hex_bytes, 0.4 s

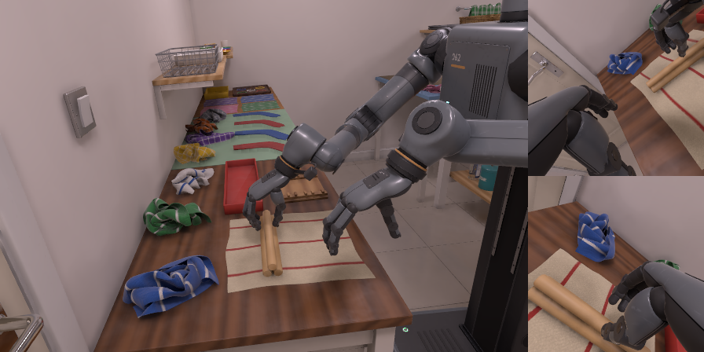R -29 452 731, 0 100 0, -100 0 -7, 27, tips 17 25 124, 26 69 125, 6 68 124, -15 69 121. L 150 363 522, 1 100 -1, 100 -1 4, 96, tips 17 13 122, 29 -106 123, 6 -107 125, -18 -107 121. Base. Camera 1325, -3 41 91, 100 8 0

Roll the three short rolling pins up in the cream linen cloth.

79382E7D6800800800B258017F17F380080080080080C80080680C80082876681B8008017F21C28007838147F387C80E80088480080D886800800800800
